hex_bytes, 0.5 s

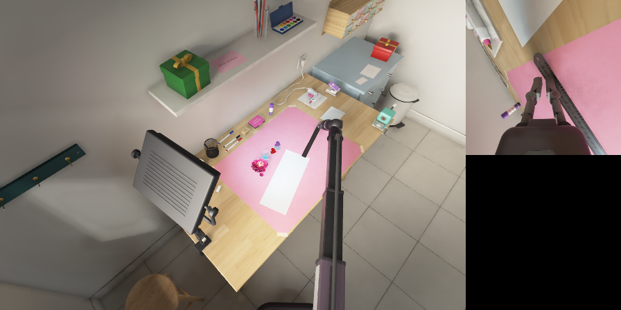R 499 1239 1083, -18 73 67, 18 69 -70, 7. Camera 1255, -4 82 57, 100 5 0

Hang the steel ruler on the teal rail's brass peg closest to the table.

A409BF658805A3BA65E11
